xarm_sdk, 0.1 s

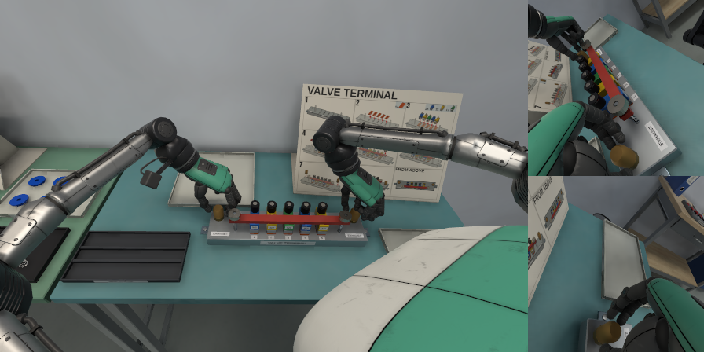R 514 -88 64, -1 1 -100, -41 -91 0, 30, tips 14 25 124, 24 69 126, 6 70 125, -10 41 63, -21 39 57. L 512 247 60, -1 0 -100, 5 100 0, 29, tips 15 -24 125, 24 -69 125, 6 -69 125, -10 -40 66, -22 -39 59. Base. Camera 121 160 535, 73 -3 -68, -1 -100 4
right.set_servo_cartesian([513.5, -87.7, 63.7, -179.9, 0.9, -24.1])
right.set_gripper_position(261)
right.move_thumb(14.4, 25.0, 124.4)
right.move_index(23.8, 69.1, 125.8)
right.move_middle(5.8, 69.9, 125.3)
right.move_ring(-9.7, 40.5, 63.0)
right.move_little(-21.3, 39.3, 56.9)
left.set_servo_cartesian([511.9, 247.3, 60.0, -179.8, -0.6, 177.2])
left.set_gripper_position(261)
left.move_thumb(14.6, -24.4, 124.6)
left.move_index(24.0, -68.9, 125.2)
left.move_middle(6.4, -68.9, 125.2)
left.move_ring(-9.5, -40.2, 65.9)
left.move_little(-21.7, -39.4, 58.9)
base.move(0.0, 0.0, 0.0)

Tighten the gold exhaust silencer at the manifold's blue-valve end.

right.set_servo_cartesian([513.9, -87.6, 64.3, -179.9, 0.9, -20.1])
right.set_gripper_position(262)
right.move_thumb(14.6, 25.0, 124.4)
right.move_index(23.8, 69.0, 125.8)
right.move_middle(5.8, 69.7, 125.3)
right.move_ring(-9.7, 40.2, 65.3)
right.move_little(-21.0, 39.7, 57.7)
left.set_servo_cartesian([512.2, 247.4, 59.6, -179.8, -0.6, 180.7])
left.set_gripper_position(264)
left.move_thumb(13.9, -23.9, 124.3)
left.move_index(24.1, -69.1, 125.3)
left.move_middle(6.3, -68.8, 125.6)
left.move_ring(-9.5, -40.4, 65.2)
left.move_little(-20.7, -39.3, 59.6)
